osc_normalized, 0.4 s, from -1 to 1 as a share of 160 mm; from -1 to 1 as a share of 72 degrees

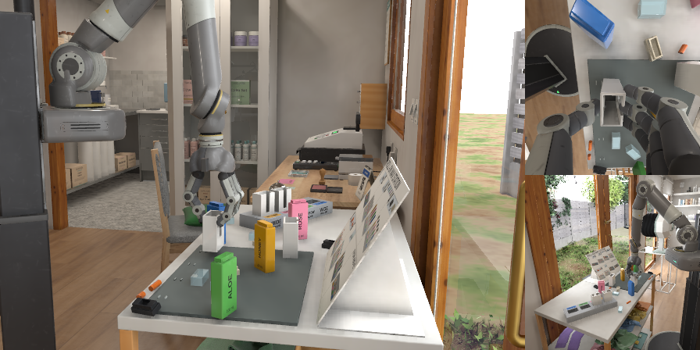R 344 -244 113, 2 -2 -100, 81 -59 3, 28, tips 0 -30 175, 30 26 178, 0 21 178, -30 26 178. Base. Camera -69 -1455 438, 41 90 -17, 91 -41 1

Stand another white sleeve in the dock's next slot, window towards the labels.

[-0.002, 0.004, 0.129, 0.000, 0.000, 0.000, 0.83, 0.000, 0.000, 0.000, 0.000, 0.000, 0.000, 0.000, 0.000, 0.000, 0.000, 0.000, 0.000, 0.000, 0.000, 0.000]
